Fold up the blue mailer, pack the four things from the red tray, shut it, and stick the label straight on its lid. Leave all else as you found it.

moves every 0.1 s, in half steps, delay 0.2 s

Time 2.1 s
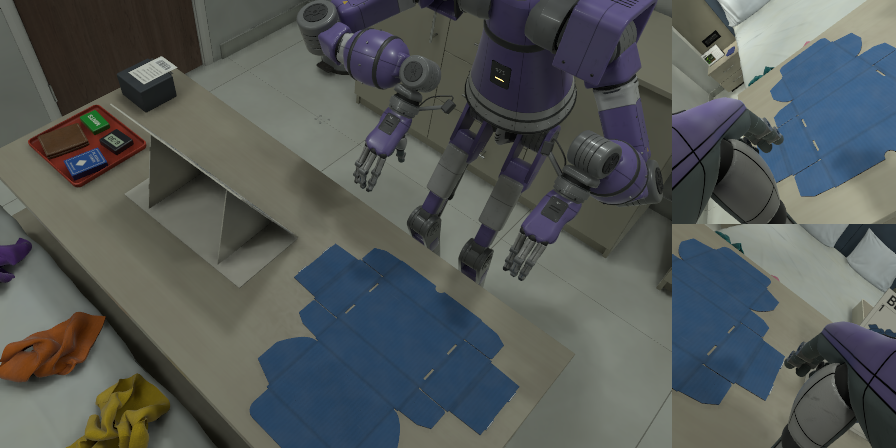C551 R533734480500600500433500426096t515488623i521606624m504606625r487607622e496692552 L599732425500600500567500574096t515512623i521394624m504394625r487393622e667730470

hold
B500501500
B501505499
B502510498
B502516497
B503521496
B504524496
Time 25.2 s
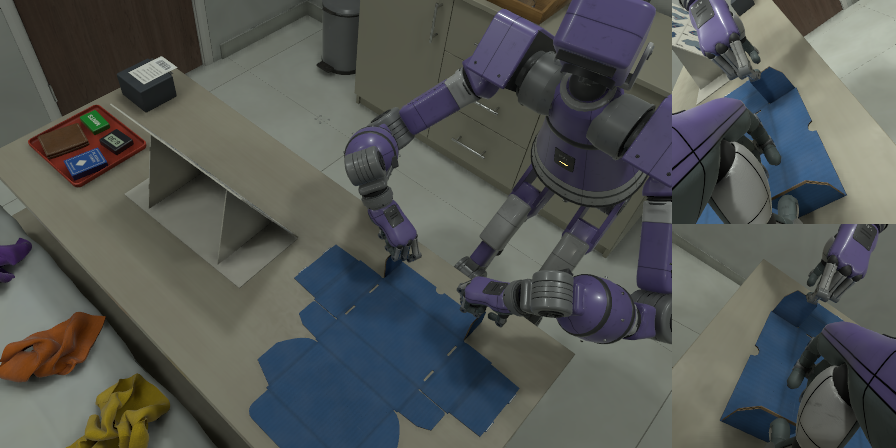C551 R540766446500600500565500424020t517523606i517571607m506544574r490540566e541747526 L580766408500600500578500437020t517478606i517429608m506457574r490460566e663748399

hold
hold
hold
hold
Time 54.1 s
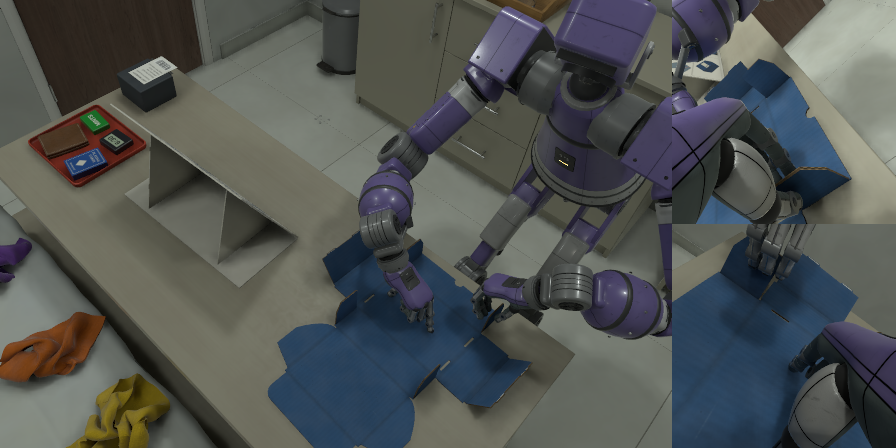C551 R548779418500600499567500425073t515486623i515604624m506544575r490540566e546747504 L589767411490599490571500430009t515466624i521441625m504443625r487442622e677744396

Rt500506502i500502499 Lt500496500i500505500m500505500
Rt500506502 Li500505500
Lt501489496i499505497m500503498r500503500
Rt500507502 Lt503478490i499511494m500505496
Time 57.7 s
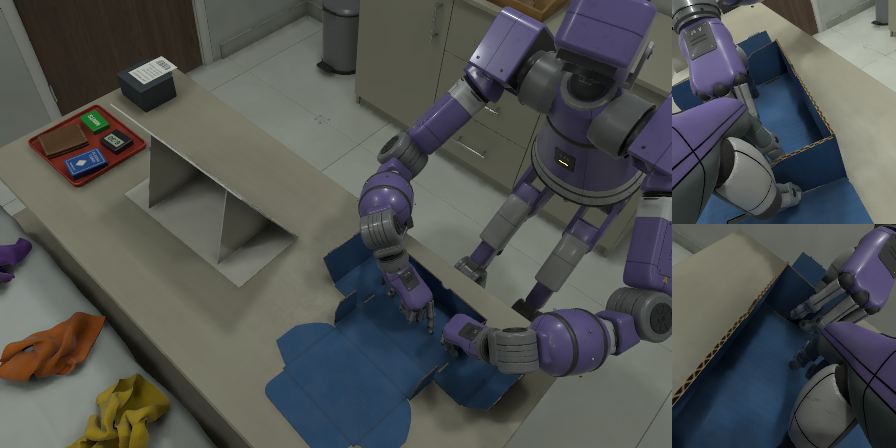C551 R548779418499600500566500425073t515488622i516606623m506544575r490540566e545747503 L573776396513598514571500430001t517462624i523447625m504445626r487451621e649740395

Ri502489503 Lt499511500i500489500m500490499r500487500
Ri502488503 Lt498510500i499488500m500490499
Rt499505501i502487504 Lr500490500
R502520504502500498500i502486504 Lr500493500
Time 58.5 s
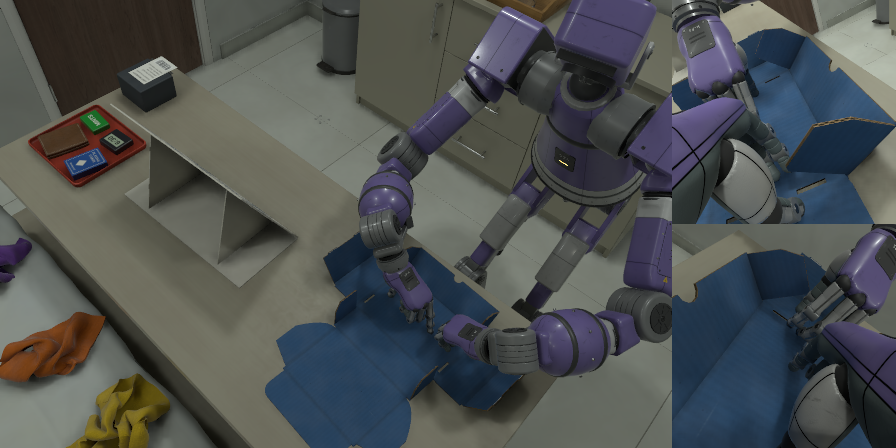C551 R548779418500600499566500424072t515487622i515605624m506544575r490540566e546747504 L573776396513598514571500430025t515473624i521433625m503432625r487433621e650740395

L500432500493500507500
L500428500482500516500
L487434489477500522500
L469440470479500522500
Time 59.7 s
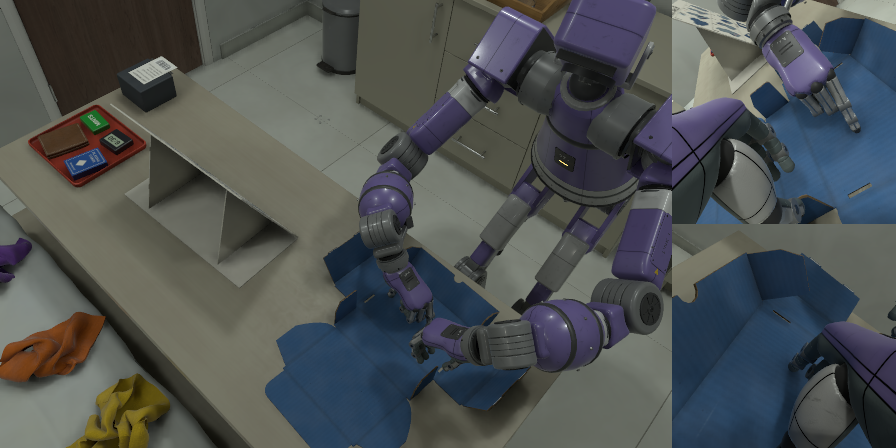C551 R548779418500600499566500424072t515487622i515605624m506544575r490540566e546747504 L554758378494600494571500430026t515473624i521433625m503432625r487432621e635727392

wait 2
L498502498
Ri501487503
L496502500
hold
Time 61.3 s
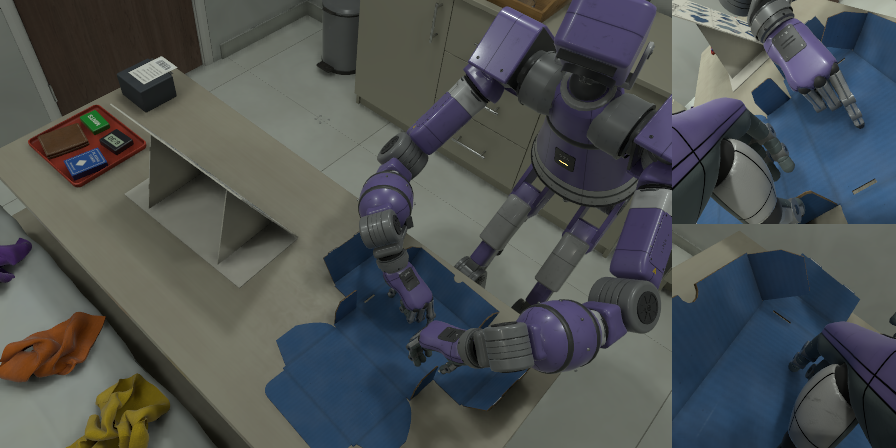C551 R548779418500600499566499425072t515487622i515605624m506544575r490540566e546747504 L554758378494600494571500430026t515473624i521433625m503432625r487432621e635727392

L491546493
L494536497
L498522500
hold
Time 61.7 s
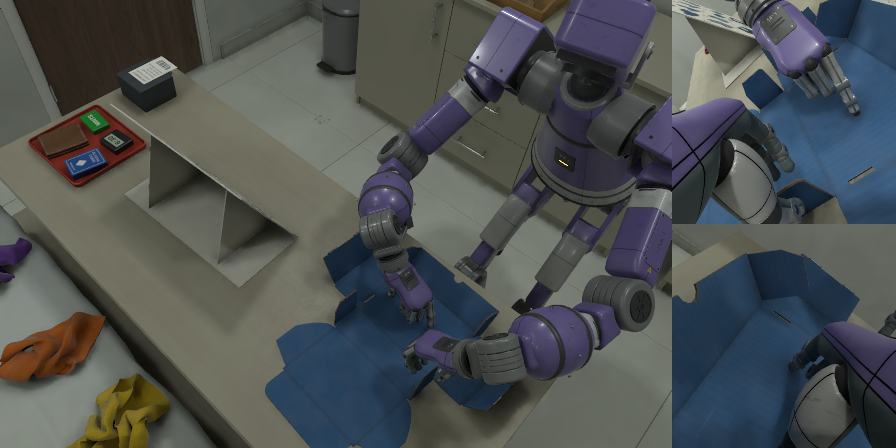C551 R548779418500600499566499425072t515487622i515604624m506544575r490540566e546747504 L552766377494600494569500428026t515473624i521433625m503432625r487432621e633729393

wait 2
Lm501501500r500501500
Lt500496500i500503500m501504500r500504500
hold
Li500503500m500504500r500504500
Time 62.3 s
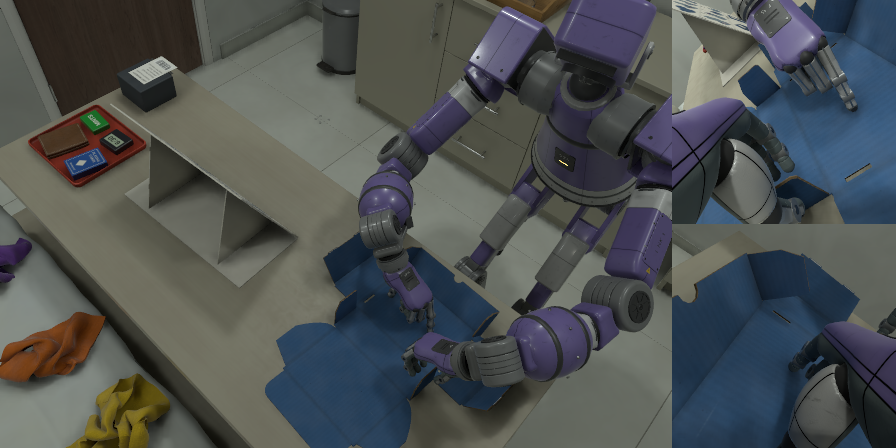C551 R548779418500600499566499425072t515487622i515604624m506544575r490540566e546747504 L553767377494600494569500428024t515473624i521433625m504434625r487434621e633729394

Lt500497500i500503500m500504500r500504500
Li500503500m500504500r500504500
Lt500498500i500503500m500504500r500504500
Lt500497500i500503500m500504500r500504500
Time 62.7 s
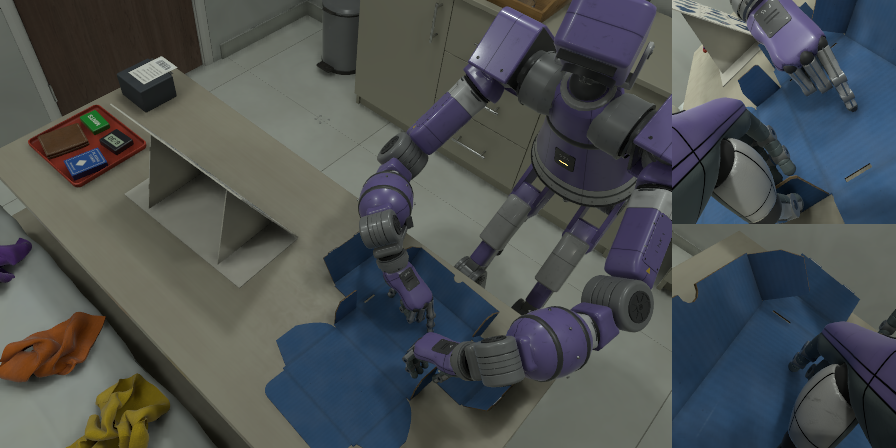C551 R548779418500600499566499425072t515487622i515604624m506544575r490540566e546747504 L553767377494600494569500428015t515468624i521438625m504439625r487439621e633729394

Li500503500m500504500r500504500
Lt500497500i500504500m500505500r500504500
Lt500497500i500504500m500505500r500504500
Li500504500m500505500r500504500
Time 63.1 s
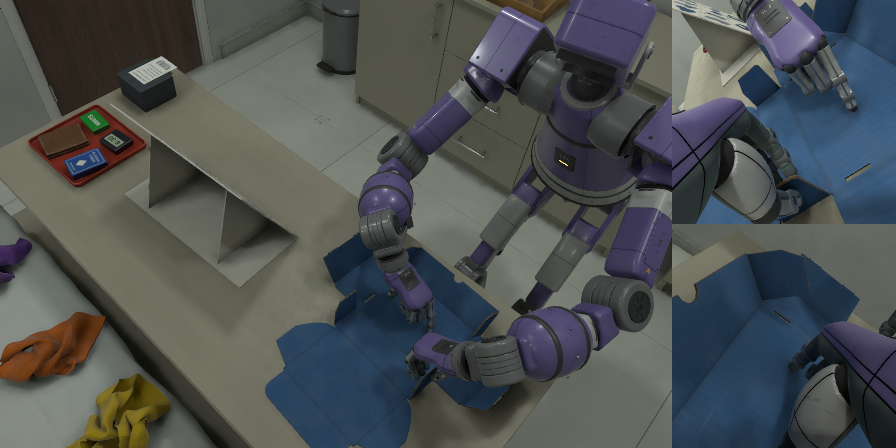C551 R548779418500600499566499425072t515487622i515604624m506544575r490540566e546747504 L553767377494600494569500428008t515465624i521441625m504444625r487444621e633729394

Lt500497500i500504500r500504500
Lt500501500i500504500m499500500
Li500504500r501500500
Lt500491498i499503499m500503499r501501500
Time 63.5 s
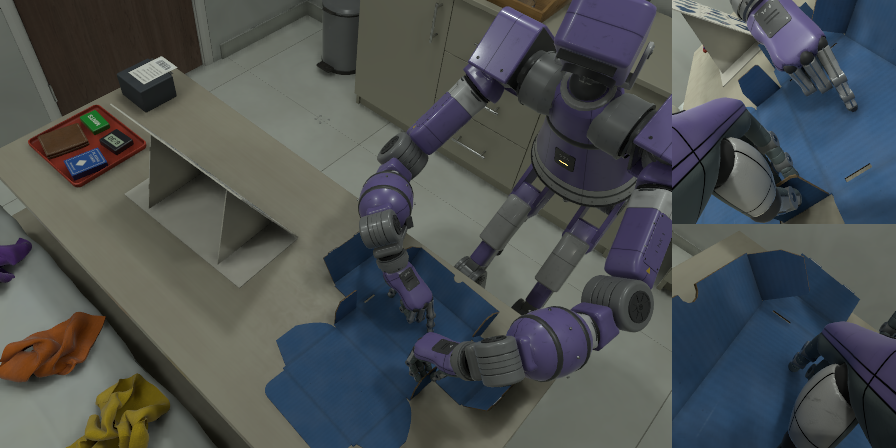C551 R548779418500600499566499425072t515487622i515604624m506544575r490540566e546747504 L553767377494600494569500428002t515464624i521446625m504448626r487448622e633729394

Lt502479493i499508496m501507497r501503499
Lt503470487i499513493m501509495r500504498
Li499514493m501510495r500505497
Lt503472486i498514493m501511494
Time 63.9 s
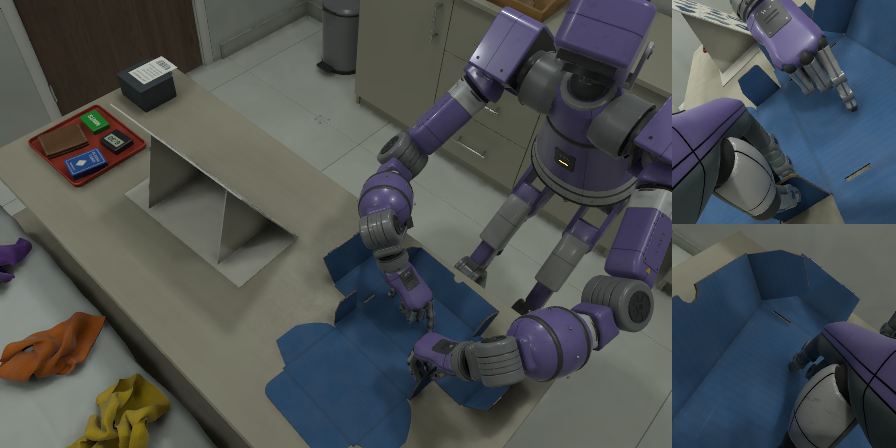C551 R548779418500600499566499425072t515487622i515604624m506544575r490540566e546747504 L553767377494600494569500428000t515461624i523449624m504448625r488448622e633729394

L500500500m501510495
L506500505495500506500
L513500510489500513500t503471486i494512494
L518502516484500518500
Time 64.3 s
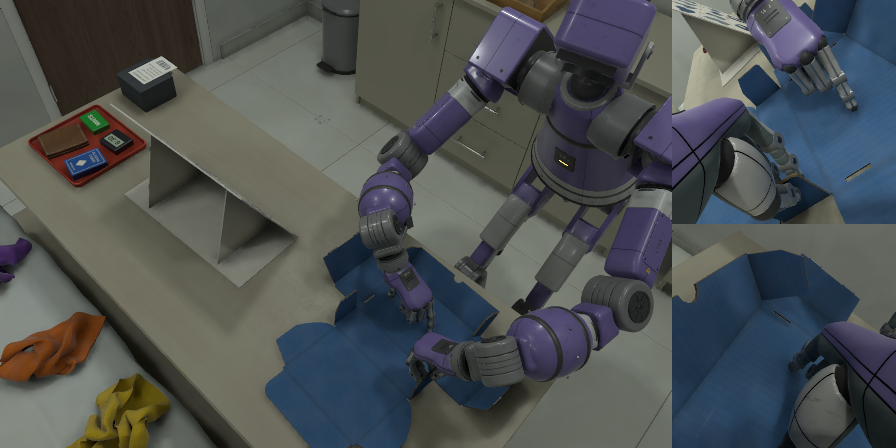C551 R548779418500600499566499425072t515487622i515604624m506544575r490540566e546747503 L553767377492599493569500428000t516462624i526450624m505449625r487449621e635730393

L524504521482500520500
L528506523479500522500
Ri500487503 L527508525479500524500
L529510527486500515500
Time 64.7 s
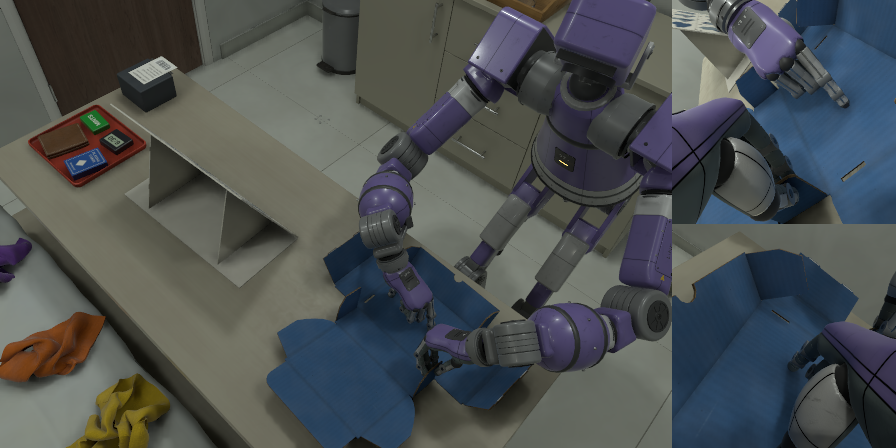C551 R548779418500600499566499425072t515487622i517604624m506544575r490540566e546747504 L557766380477595478569500428000t514461623i520449624m505449625r487448621e649738393

R498520504 L529514529498500502500t507472487m500510495
Ri498487503 L527520527505500494500
L527524525507500493500
Ri497487503 L526530523507500493500
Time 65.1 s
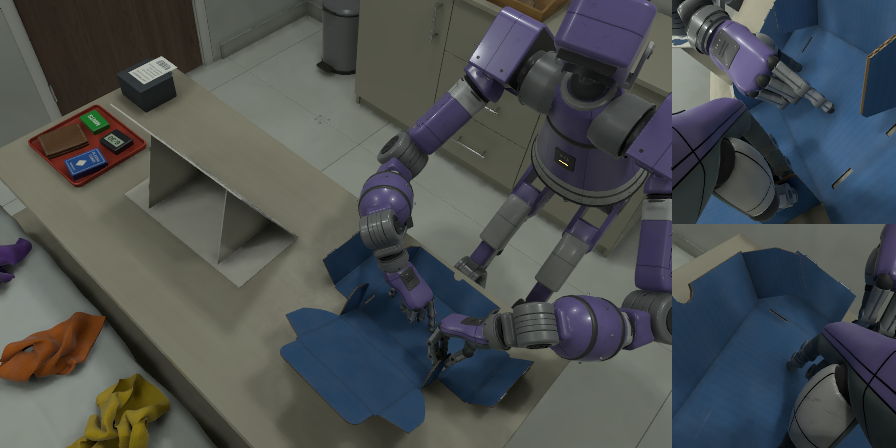C551 R548779418500600499566499425072t515488622i518604624m506544575r490540566e546747503 L562767385471592473569500428000t512461623i520449624m504449625r487449620e658742395

L522536521507500493500
Ri497487503 L518538516507500493500
L517538512507500493500t509472487i500515493r501502499
L511534507507500493500
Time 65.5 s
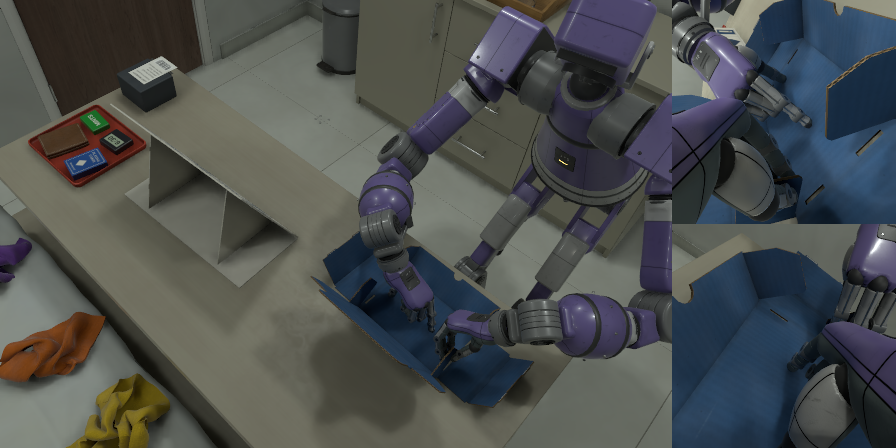C551 R548779418500600499567499425071t515488622i516604624m506544575r490540566e546747503 L567773390475594476569500428000t513461623i520449624m503449625r487449620e662744396

Ri497487502 L508530505
L504522500
hold
Rt502504501
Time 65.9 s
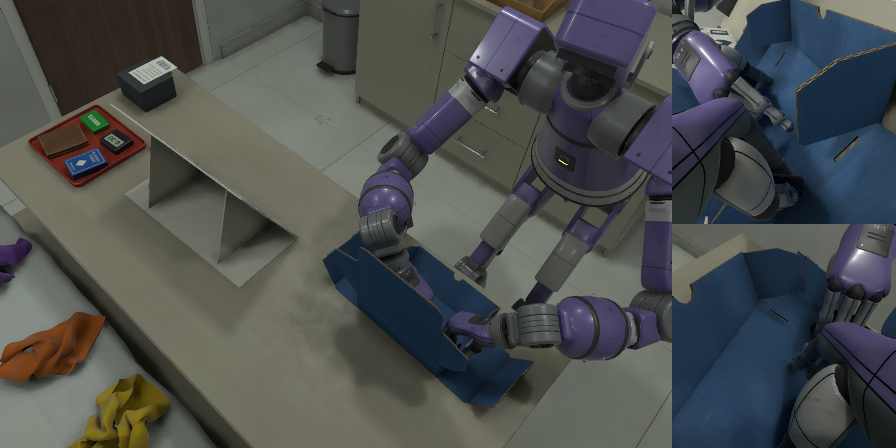C551 R548779418500600499567499426071t515488622i515603624m506544575r490540566e546747504 L568776391476595478569500427000t514461623i517449624m503449625r488449620e663745397

Lr500501500
L500510498
R496516502
R496480502
R496438500502504500500
R496402498500504500500t500500501i501500500
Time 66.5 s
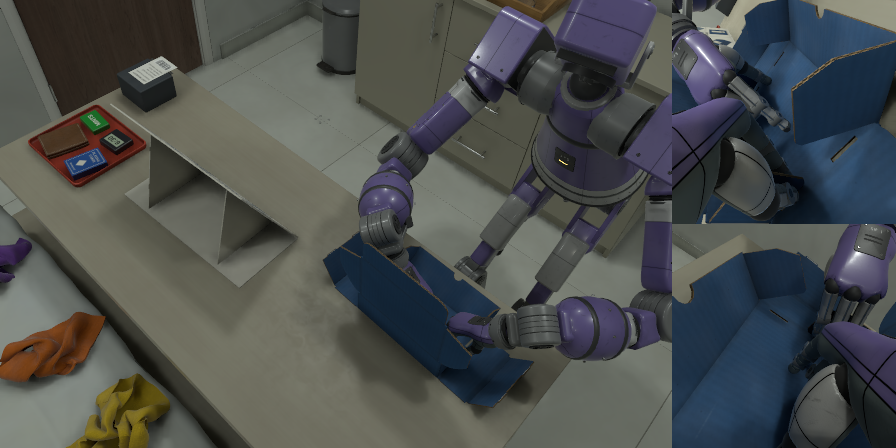C551 R548779418500600499567499425069t515489623i514601625m506544575r490540566e545747503 L568776391476595478569500427000t514461623i517449624m503449625r488449621e663746397

R498398504498504500500t499497500i502511498 L502508498502498498500
R490422533491504493500i502513498
R482454566482502482500i501509498
R476490592474500477500 Li503516492
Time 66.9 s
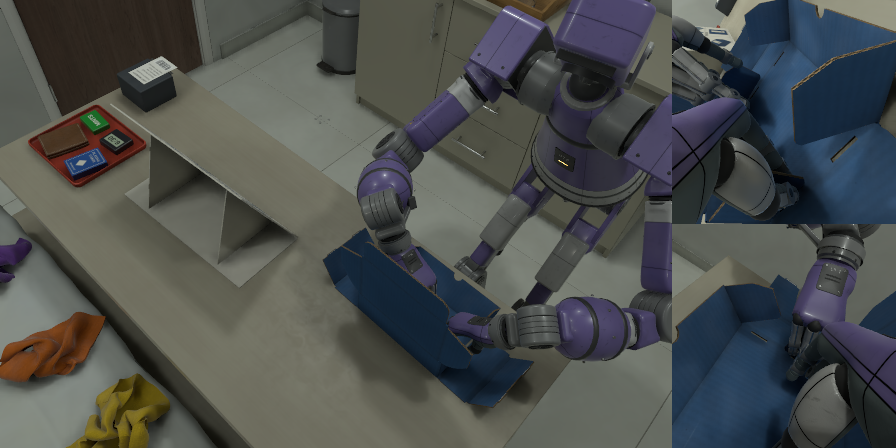C551 R547758421502600497564496423069t515488623i515602625m506544575r490540566e541742504 L568776391477595479569501428000t514461623i517449624m503449625r488449621e663746397

R475516598472500477500i500501500
R475528600473500475500i500501500
R475530600473500475500
R472532604473500475500
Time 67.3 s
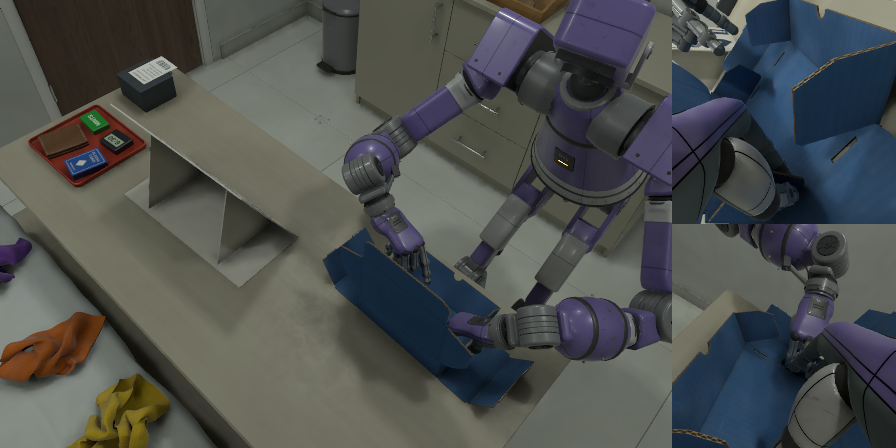C551 R543758438516597480562474426071t515488623i515606624m506544575r490540566e543749527 L568776391477595479569501428000t514461623i517449624m503449625r488449621e663746397

R475530598472498477500
R483520562481500486500
hold
R500504502
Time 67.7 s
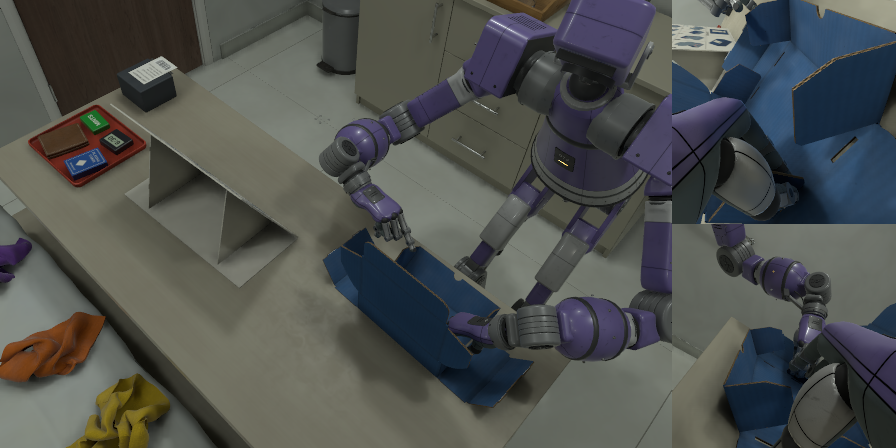C551 R538763458532586460555449434072t515488623i515606624m506544575r490540566e551753545 L568776391477595478569501428000t514461623i517449624m503449625r488449621e663746397

hold
hold
Rt514508502i501506498m500500504r500500501 Li503517492
Rt545535498i504515493m499506526r500497513
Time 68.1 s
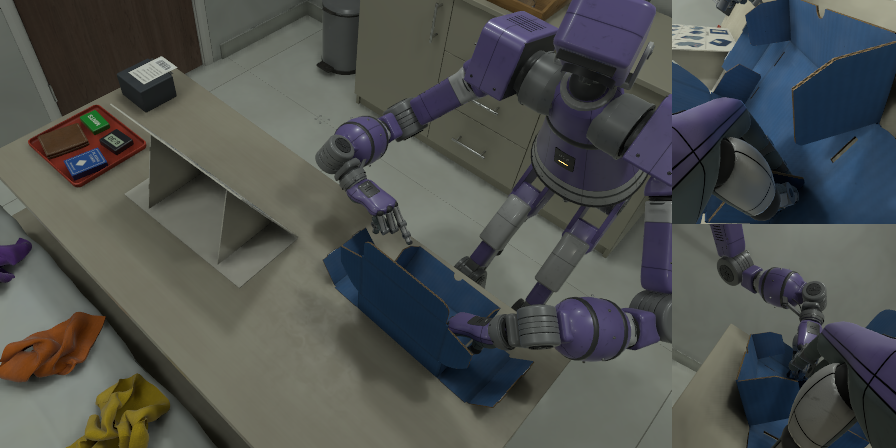C551 R538764459532586460555449434072t515488623i515606624m506544575r490540566e551753546 L568776391477595478569501428000t514461623i517449624m503449625r488449621e663746397

Rt559565481i508530481m497546550r497521545
Rt540586461i509530478m499598529r494572549
Rt501581454i507523480m499600496r493603514
Rt480552470r496581485
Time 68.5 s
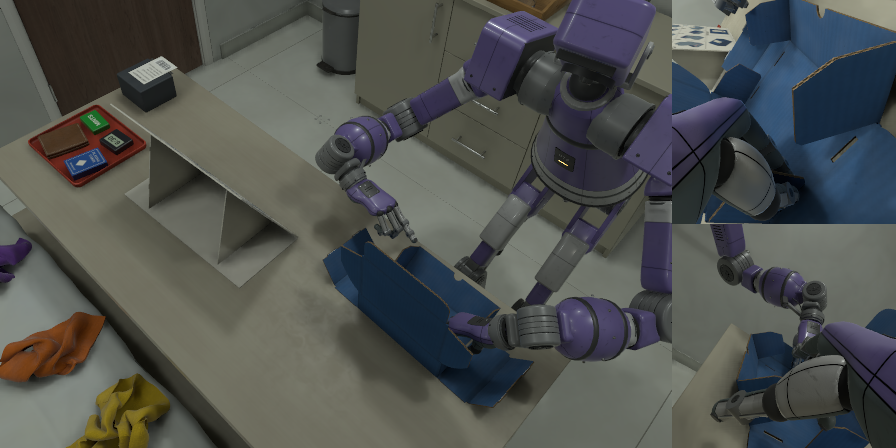C551 R538764459532586460555449434046t579550606i522631610m505591627r487563614e551753546 L568776391477595478569501428000t514461623i518449624m503449625r488449621e663746397

Ri502506493m500517488
Rt487508498m500505495r499510491
R500504498500498500500t494504498
R496538498500494500500r500501499
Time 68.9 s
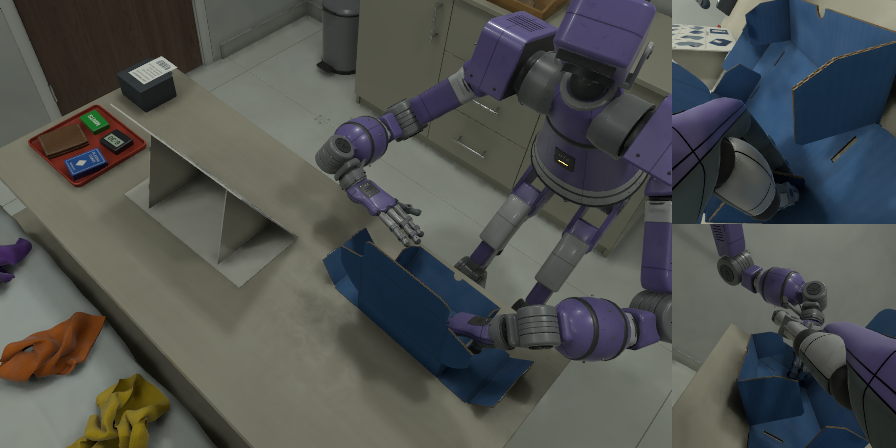C551 R538764459532586460555449434029t559602576i526640601m504652604r483644599e551753546 L568776391477595478569501428000t514461623i518449624m503449625r488449621e663746397

R494574499500492500500t501500500
R496572500
R498546498500498500500 Lt506472487i501516492r500501500
R491528489t499501500 L502508498
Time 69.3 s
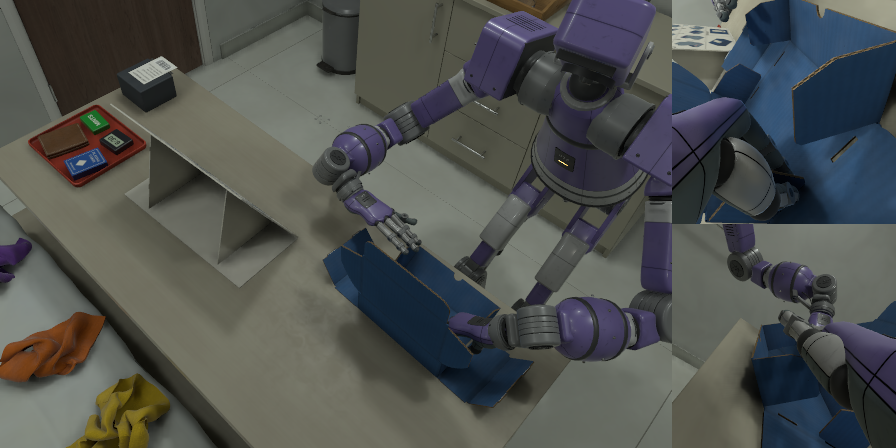C551 R537775458534586461557448436029t558603575i526640601m504654602r483645598e553755543 L568776391477595478569501428000t514461623i518449624m503449625r488449621e663746397

R482518478 Li500514493
R477518471502500500500i500502497 Li498509496
R477522469t499500500i499502498
R479526469i499500500 Li499512494
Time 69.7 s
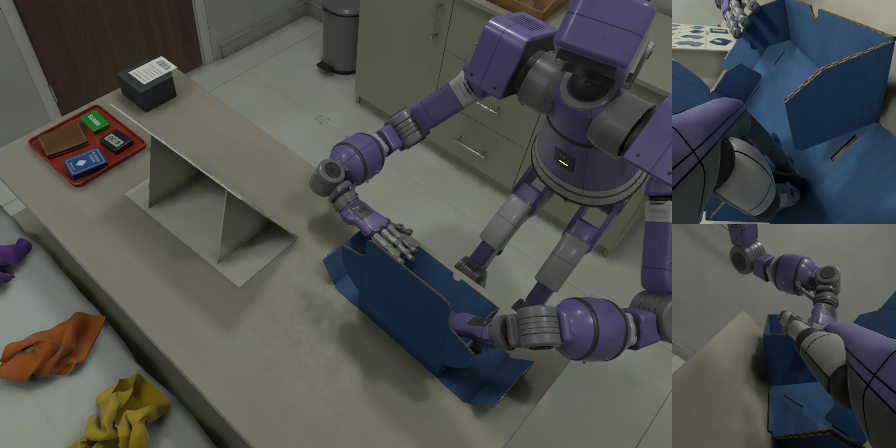C551 R535779455535585461557447437030t556604574i528644596m504654602r483645598e551756538 L568776391477595478569501428000t515461623i521448625m503449625r488448621e663746397

R481528472i499499501
R479528473i500498502
R479530475i501497503 Li497511495m501511494
R482528480i502496504
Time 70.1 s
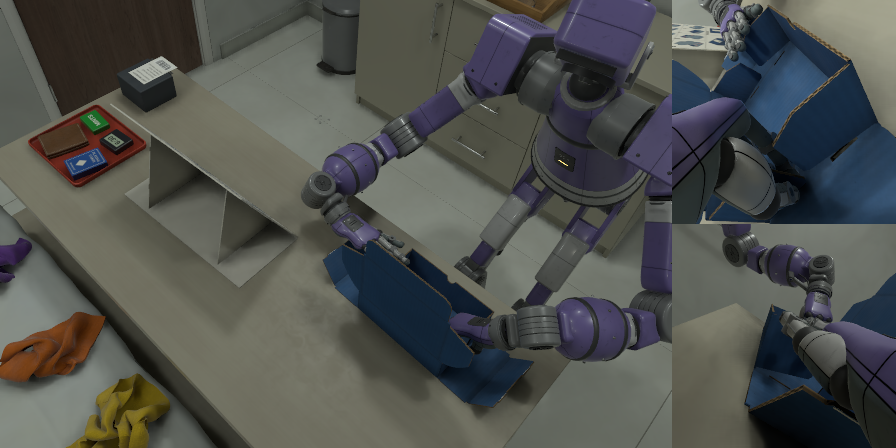C551 R530783448536585461557447437033t556604574i525648590m504654601r483645598e549754530 L568776391477595478569501428000t515460623i523448624m503449625r488448621e663746397

R488526483i503495505 Lt506473487i498512495m502509495
R498520486i503494505r499497502 Lt507473487i499514494m503508496
R508518487i504495505r497497503
R507516489r496497502 Lm502510495
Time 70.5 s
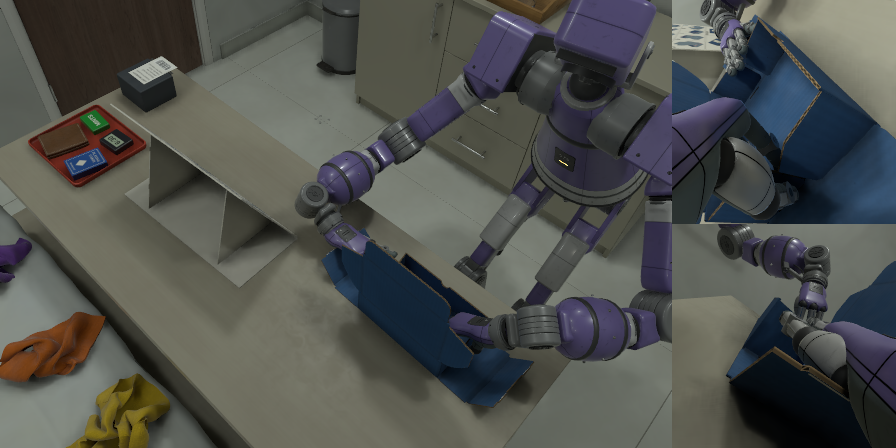C551 R528785445536584460557446438032t556604574i525648591m504654601r486647595e547753524 L568776391477595478569501428000t514460623i521448625m502448625r487448621e663746397

R503512494i503493507r495498503
Ri501490510r495498502 Li500515493
Ri501493509r494498503
Ri502494508r494496505 Li498513494
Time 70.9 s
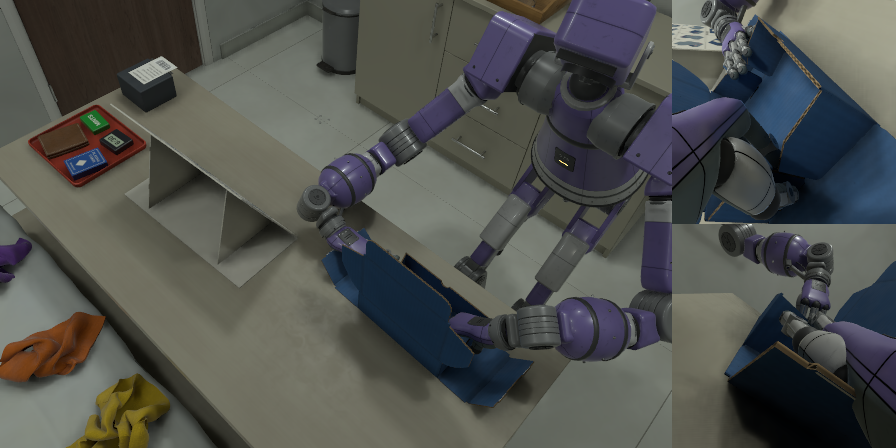C551 R529786443535585460558447438031t556604574i527645592m504654601r486648594e548754524 L568776391477595479569501428000t514460623i522448625m502449625r487448621e663746397

Rr493496504 Li496508496
Ri501492509r493494506 Li496510496
Ri501492509r493494506 Li498514494
Ri501492510r493495505 Lt504483494i499509497m502506497
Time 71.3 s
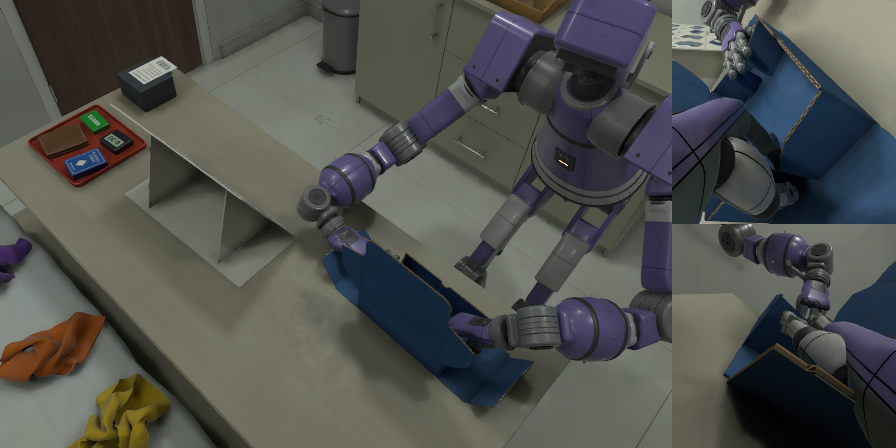C551 R529786443535585460558447438031t556604574i527645593m504654601r483646595e548754524 L568776391477595479569501428000t514460623i521447625m502448625r487448621e663746397

Rr493495505 Lt501497499i501502499m500501499r500501500
Ri502491510r494495505 Lt500501500i501499500m500499500r500499500
Ri502490511r494495505 Lt500501500i500498500m499499500r500498500
Ri502490511r495495506 Lt501501500i500497500m500498500r500497500
Ri502489512r496495506 Lt501502500i500497500m500498500r500497500
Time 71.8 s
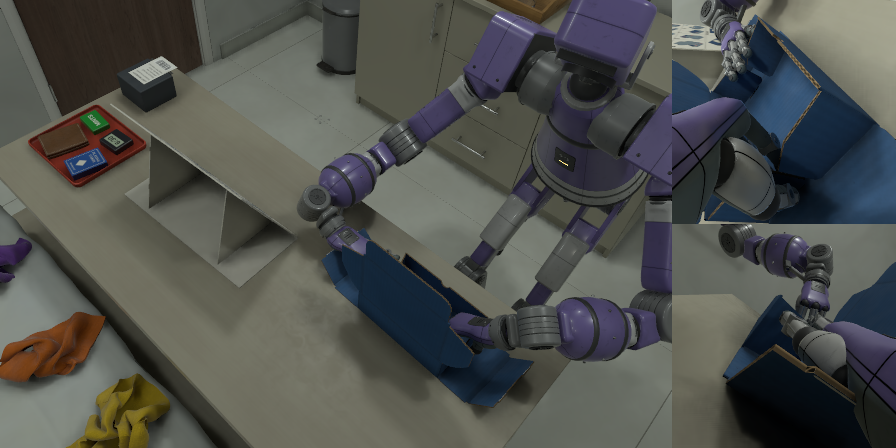C551 R529785443536584460558446438031t556604574i527645594m504654601r482645596e548754524 L568777391477595479569501428001t514462624i522446625m502447625r487447622e663746397

Ri502491510r497495506 Lt501507500i500493500m499490500r500495500
Rr497494507 Lt500513500i500488500m500489500r500491500
Ri502491510r498494507 Lt500517500i500483500m501483500r500486501
Rr498493508 Lt500518500i499482500m501486499r500484500
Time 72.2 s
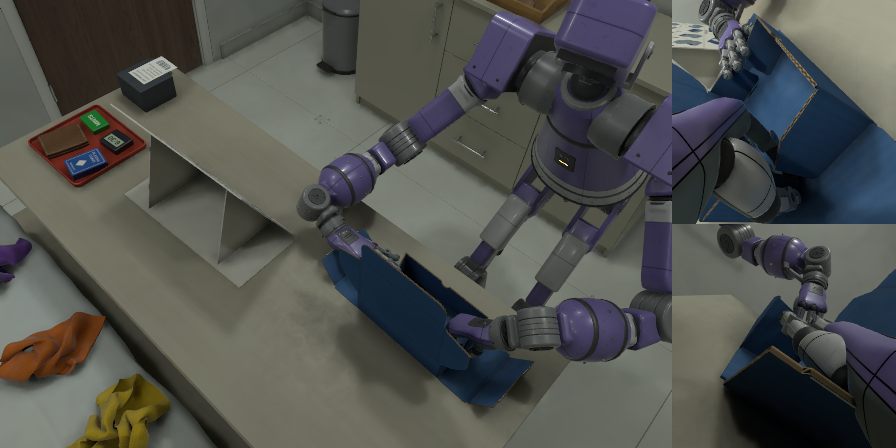C551 R529785443536584459557446438030t556604574i527644596m504654601r480647595e548754524 L568777391477595479569500428011t515467624i522441625m501441625r487443621e663746397

Lt500518500i499482500m502483500r501483500
Rr498493509 Lt500518500i500482500m502481500r500481500
Rr499492509 Lt500518500i500482500m502480500r500482501
Rr499493508 Lt501516500i500483500m501481500r500479500
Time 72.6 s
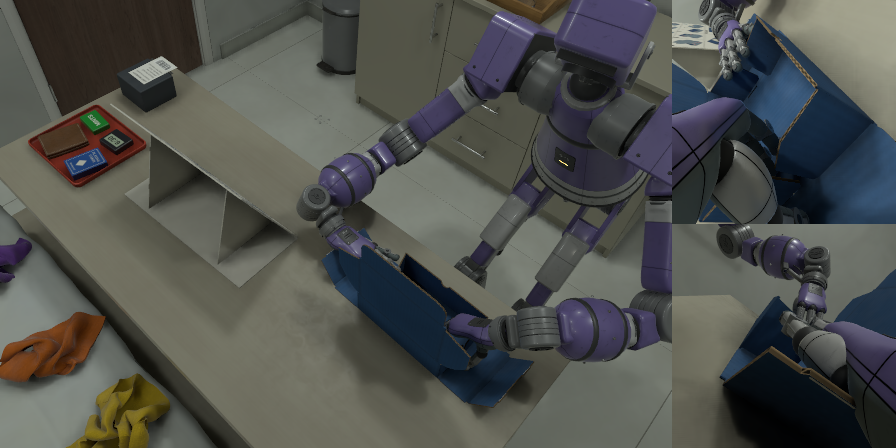C551 R528785443536584459557446439030t556604574i527644596m504654601r481646596e548754524 L568777391477595479569501428055t515489624i521418625m503420625r488422622e663746397

Ri501490510r498492509 Lt501515499i500488500m500484500r500482499
Li500493499r500487499
Rr497492508 Lt500504499i500496499m500495500
Rr497491509
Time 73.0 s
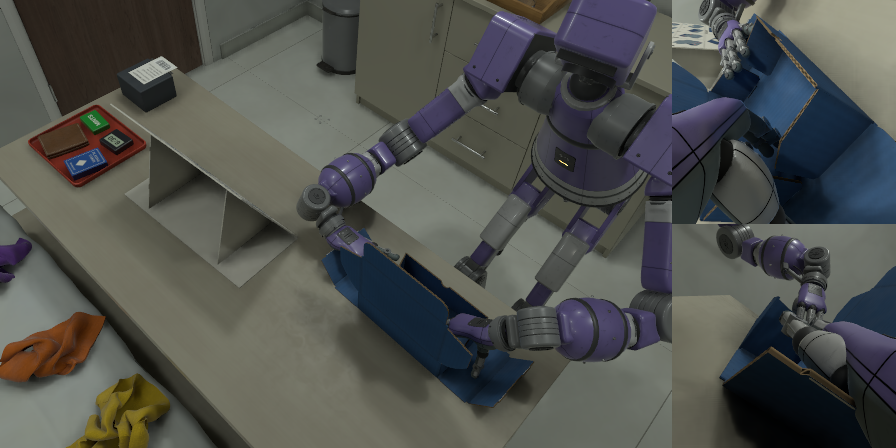C551 R529785443536584459557446439030t556604574i526643597m504654601r483646597e548754524 L568777391477595479569501428096t515511623i521397625m504395625r487395622e663746397

L500492500
Rr496494506 L504470502
Ri502492509 L507450507
Rr496495505 L509442509
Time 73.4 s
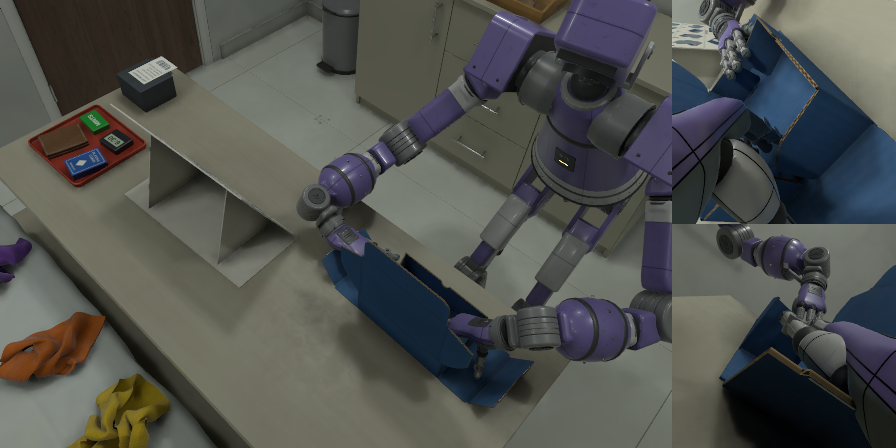C551 R529785443536584459557445439030t556604574i526643597m504654601r483644599e548754524 L569776392477595479569501428096t515512623i521394624m504394626r487393622e664745396

Ri503491509 L511444505
Ri503492509r495495505 L514444500506500501500
Ri503491509 L515446496512502501500
L517454488516502502500
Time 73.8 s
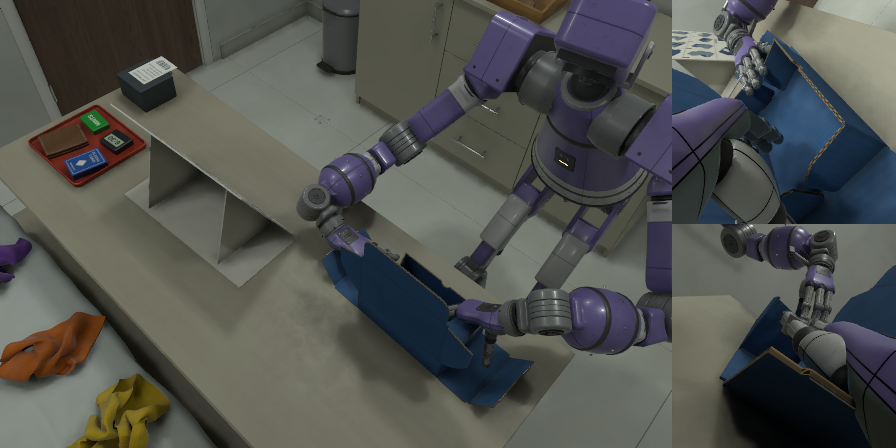C551 R528785443536584459557446439030t556604574i527644596m504654601r483645598e548754524 L572762393477595480569502428096t515512623i521394624m504394626r487393622e665741393

Ri502489511 L518466480520502502500
L517476478522500502500
L515482477522500502500
L513488477520502504500
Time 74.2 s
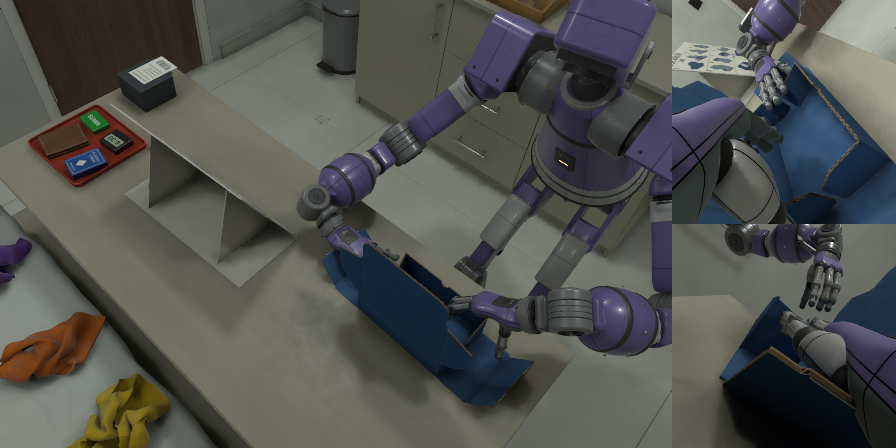C551 R529785443536584459557446439030t556604574i527643597m504654601r482645597e548754524 L576754390475596493568513428096t515512623i521394624m504394626r487393622e667738391

L513490475520502504500
L515492476520502502500
L515494476522502502500
L513496475522500504500
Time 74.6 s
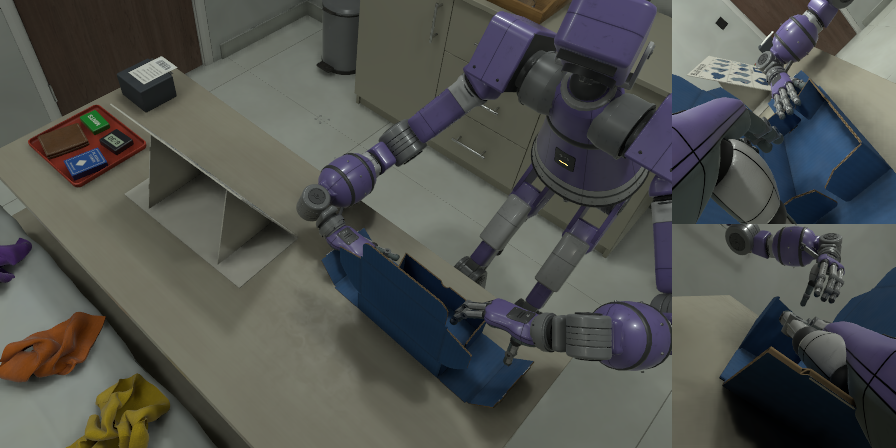C551 R529785443536584459557446439030t556604574i527643597m504654601r482645597e548754524 L579751387472596506567524430096t515512623i521394624m504394626r487393622e668738391

L513498477520500504500
L515498477520502504500
Ri503491509 L515502476520502504500
L517506474519502506500
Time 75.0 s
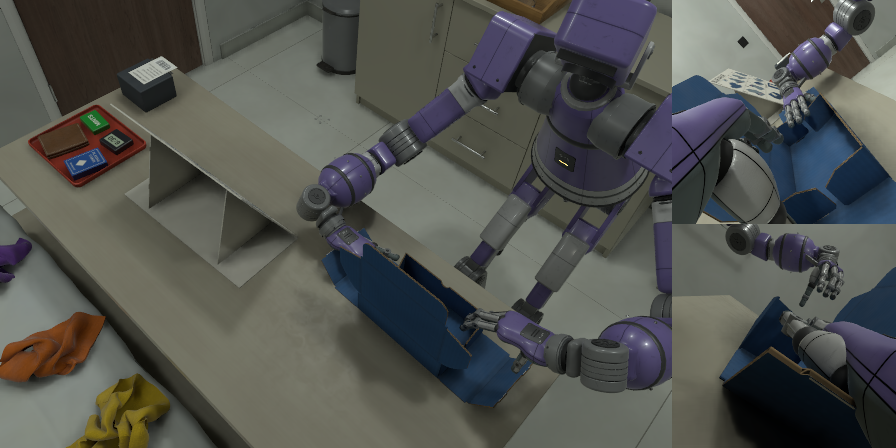C551 R529785443536584459557446439030t556604574i527643597m504654601r482645597e548754524 L582750383469593521566537434096t515512623i521394624m504394626r487393622e668738391

Rr497494507 L517516474519500508500
L519530474517500510500
Rr497493507 L518534480513500510500
Rr497494506 L509522489507500507500
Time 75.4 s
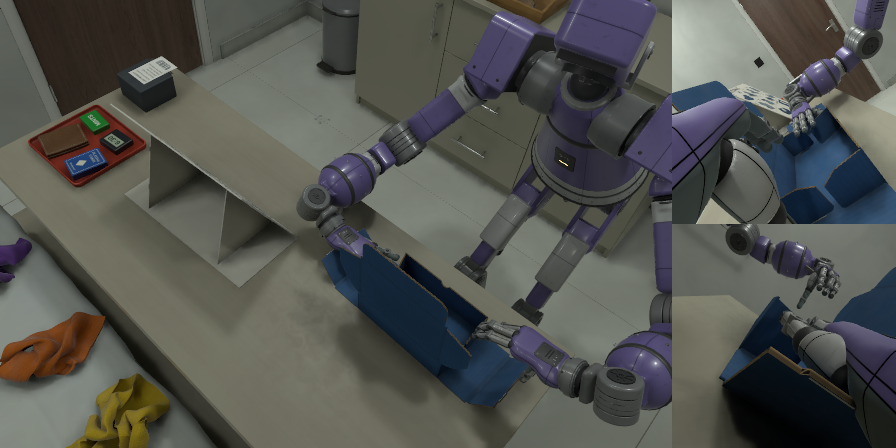C551 R529785443536584459557446439030t556604574i527643597m504654601r482646596e548754524 L586752378464587534562550440096t515512623i521394624m504394626r487393622e668739392

Rr497494506 L500508496
Rr497493507
Rr497493507
L498510500
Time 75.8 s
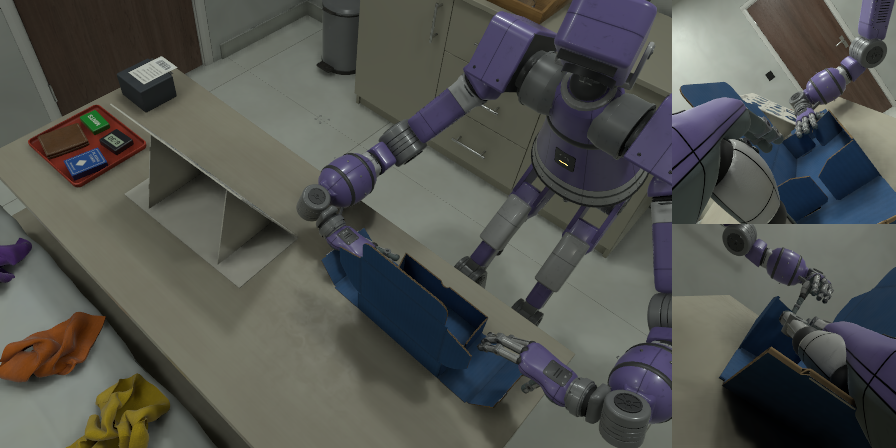C551 R528785443536584459557446438030t556604574i527643597m504654601r482645597e548754524 L588755376460583538560555442096t515512623i521394624m504394626r487393622e668740393

L494534499
Ri502492509r497493507 L487550505500502498500
L480550516e491512509
L471544527
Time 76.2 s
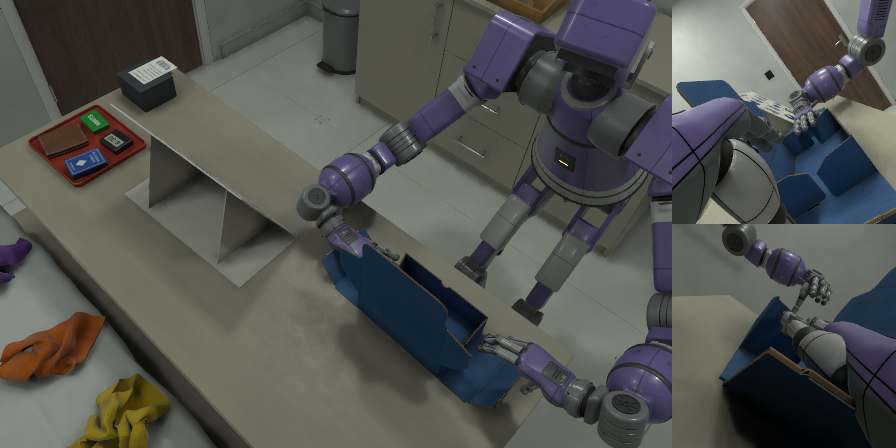C551 R528785443536584459557446438030t556604574i527643597m504654601r482644598e548754524 L587760376460583538560555442096t515512623i521394624m504394626r487393622e666742394

Ri502492509 L464546536
Rr497494506 L459540540
Rr497495506 L466524532
L477502524
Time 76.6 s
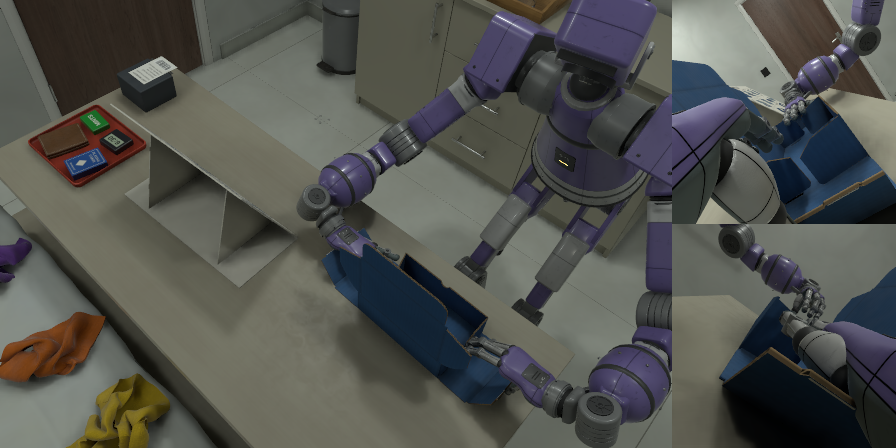C551 R529785443536584459557446438031t556604574i527645595m504654601r482644598e548754524 L580770384461584538560555442096t515512623i521394624m504394626r487393622e664746397

Rr497494507 L487482511
L489468509
Rr497493507 L489458511502500502500t501496501
Rr497494507 L484452514505500507500t500495502
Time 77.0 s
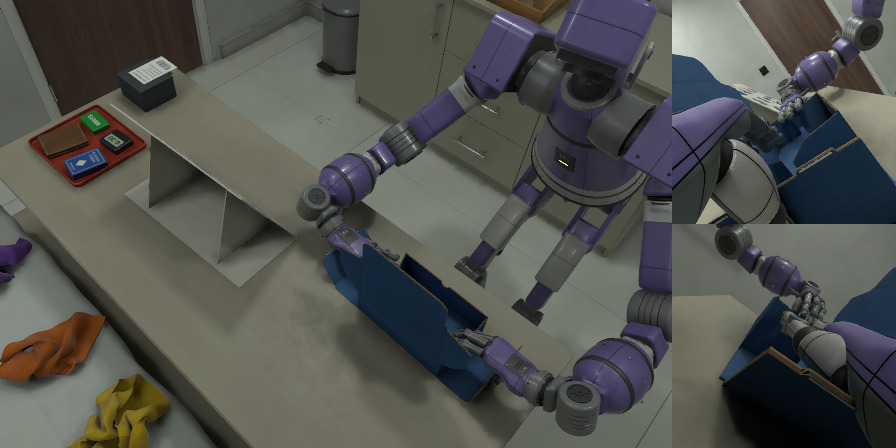C551 R529785443536584459557446439031t556604574i527645595m504654601r482646597e548754524 L577769387461584538560554441096t515516622i521394624m504394626r487393622e663747398

Rr497493507 L480452518507500509500t501492503
Ri502490510r497494507 L482468514507500507500t501491503
Rr497492508 L498504498502500500500t501490503
Ri502491509 L512538483496500496500t501490503
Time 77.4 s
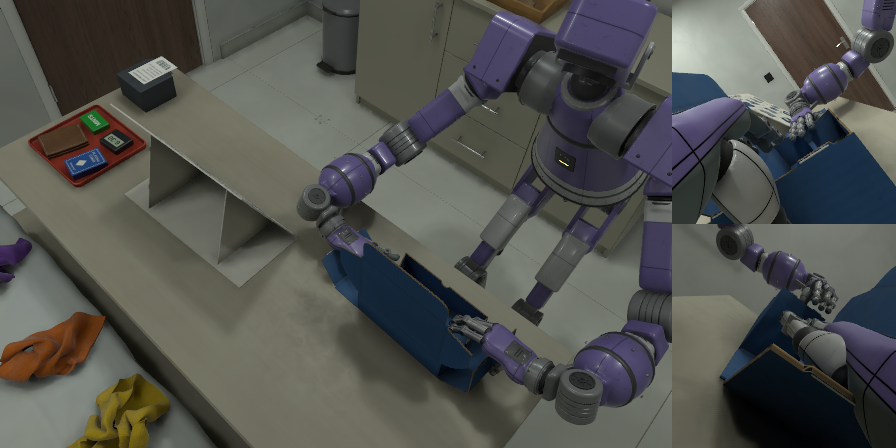C551 R529785443536584459557446439031t556604574i527645596m504654601r483646597e548754524 L574759390458581541558559443096t515516621i521394624m504394626r487393622e662746398

Ri502490509 L516556482495500493500
L509556491t500492503
Ri502490509r496494506 L493540505
L485516512502500502500
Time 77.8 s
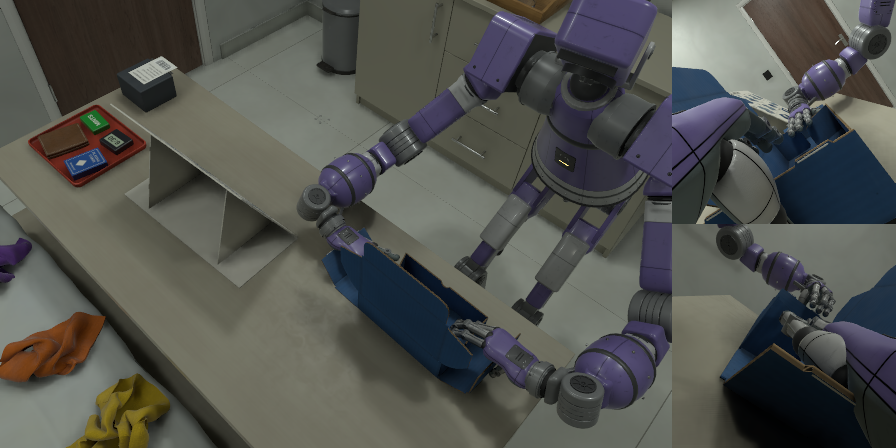C551 R529785443536584459557446439030t556604574i527642597m504654601r483644598e548754524 L577766387461584538560555442096t515513623i521394624m504394626r487393622e663747398

Ri503492508 L487486513506500505500
L487468513511500511500
L487460513518500518500
Rr496494506 L487458513524500523500t500496501e495510509
